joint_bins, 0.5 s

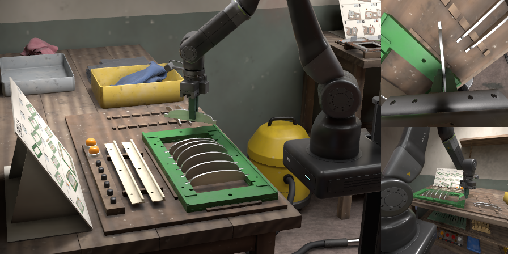R joints 25 34 98 0 48 14, 426 -246 935, 0 -1 -100, -63 -78 1, 5. Torso joints 469. Base. Camera 968 1551 1625, -26 -89 -36, -96 28 0

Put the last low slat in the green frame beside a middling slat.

103 124 136 129 124 78 1 128 128 128 128
